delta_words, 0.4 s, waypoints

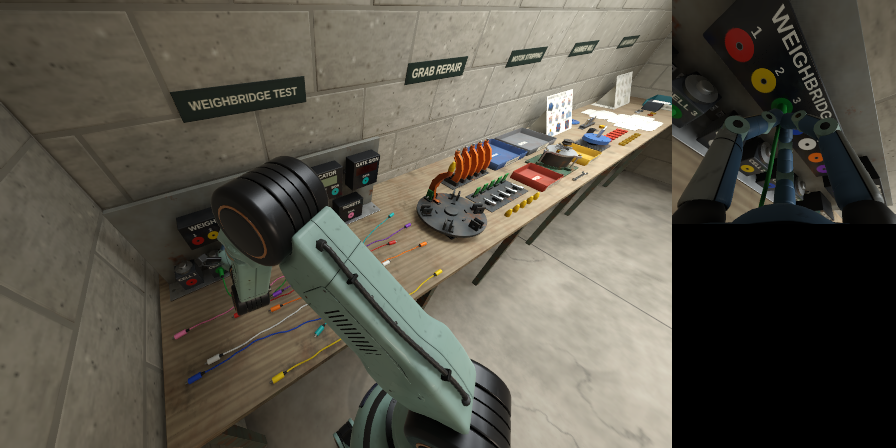R -332 510 483, -52 9 85, 72 -49 49, 0, tips 0 -9 147, 2 1 142, -10 8 147. Base. Camera 1567, 0 69 73, 100 0 0

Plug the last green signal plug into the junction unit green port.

R right 3 down 1 near 3 tipaway 0t500508497i499498500m510492494 B500500500
